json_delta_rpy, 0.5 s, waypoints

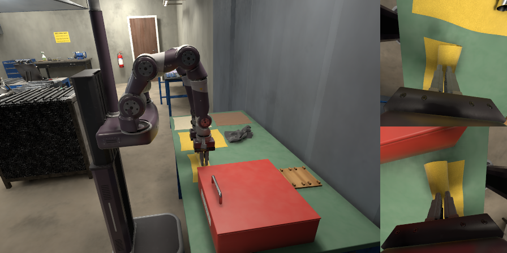R 352 -192 57, 0 0 -100, -100 2 0, 10. L 352 -71 57, 0 1 -100, 100 -1 0, 10. Base. Camera 182 -1056 631, 12 91 -40, 99 -14 -4

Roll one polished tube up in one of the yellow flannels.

{"right": {"position": {"x": 23.5, "y": 0.4, "z": 0.0}, "rotation": {"roll": 0.0, "pitch": 0.2, "yaw": 0.0}}, "left": {"position": {"x": 23.8, "y": 0.2, "z": -0.2}, "rotation": {"roll": 0.1, "pitch": 0.1, "yaw": 0.0}, "grip": 0.11}, "base": {"forward": 0.1, "left": 0.0, "turn_left": 0.0}}
